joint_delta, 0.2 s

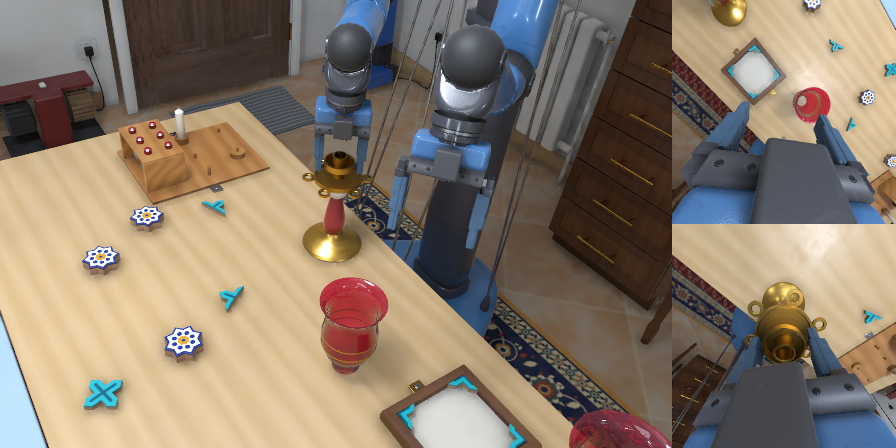R joints -47 21 79 0 -100 -8, 409 142 195, 0 0 -100, 82 -57 0, 64. L joints 30 13 111 -4 -104 9, 485 464 314, 26 22 -94, 64 -77 0, 94. Torso joints 815. Base. Camera 972 897 843, -46 -61 -64, -83 55 7

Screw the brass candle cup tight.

R501501499501500230500 B500500500
